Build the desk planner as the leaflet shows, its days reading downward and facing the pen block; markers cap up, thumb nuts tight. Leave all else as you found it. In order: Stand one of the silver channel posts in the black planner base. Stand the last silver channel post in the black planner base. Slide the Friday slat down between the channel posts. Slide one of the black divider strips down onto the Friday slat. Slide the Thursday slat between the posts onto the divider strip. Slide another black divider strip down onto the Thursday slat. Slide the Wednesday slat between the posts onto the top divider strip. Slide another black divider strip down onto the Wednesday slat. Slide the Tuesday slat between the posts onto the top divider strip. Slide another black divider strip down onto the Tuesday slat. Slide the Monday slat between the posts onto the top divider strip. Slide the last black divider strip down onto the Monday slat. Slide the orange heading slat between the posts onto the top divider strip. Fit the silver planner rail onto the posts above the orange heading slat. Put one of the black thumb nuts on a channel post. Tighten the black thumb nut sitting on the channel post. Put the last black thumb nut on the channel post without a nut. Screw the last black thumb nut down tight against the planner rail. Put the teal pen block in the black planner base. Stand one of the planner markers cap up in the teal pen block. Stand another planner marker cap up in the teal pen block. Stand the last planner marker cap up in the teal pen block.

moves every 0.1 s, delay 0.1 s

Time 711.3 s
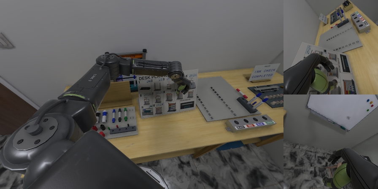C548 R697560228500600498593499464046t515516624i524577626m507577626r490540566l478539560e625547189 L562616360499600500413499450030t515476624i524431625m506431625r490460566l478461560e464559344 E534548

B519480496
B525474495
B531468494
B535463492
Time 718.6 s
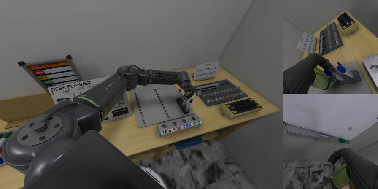C548 R697560228500600498593499464046t515516624i524577626m507577626r490540566l478539560e625547189 L578633366500600500413500450007t515466624i523443626m506444626r490460559l479461554e483569338 E534548

L499482500
L498474499
L491469503499499500500r499499499l500499498
L481466510499498500500
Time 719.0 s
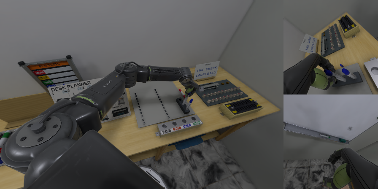C548 R697560228500600498593499464046t515516624i524577626m507577626r490540566l478539560e625547189 L578625366500600500413500450007t515466624i523443626m506444626r490459557l479460552e482566339 E534548

L467470518500496500500e473483510
L455479524500495500500r500499499e464486510
L448486528500494500500e459491508
L447488528500494500500e459494505
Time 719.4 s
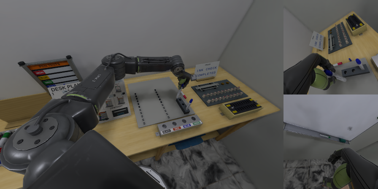C548 R697560228500600498593499464046t515516624i524577626m507577626r490540566l478539560e625547189 L562614374500600500417500445007t515466624i523443626m506444626r490458556l478459551e470559343 E534548

L448487528500495500500e461495502
L449486528499495500500e464494500
L449488528499494500500e466495498
L448488529500494500500e468495497
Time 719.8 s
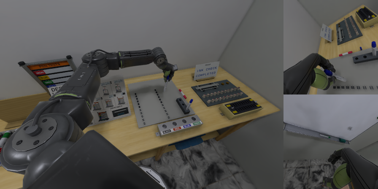C548 R697560227500600498593499464046t515516624i524577626m507577626r490540566l478539560e625547189 L540609387500600499422500438007t515466624i523443626m506444626r490458556l478459551e452557344 E534548

L448487529500494500500
L447487529500494501500
L448486529500494501500
L448488528500494500500
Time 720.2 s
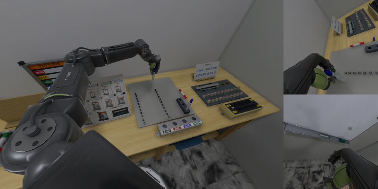C548 R697560227500600498593499464046t515516624i524577626m507577626r490540566l478539560e625547189 L518603400500600500428500431007t515466624i523443626m506444626r490458556l478459551e438555342 E534548

L451489527500494500500t499490497r500499500
L456490524500495500500e487494496
L464491519500496500500
L475493513500497500500
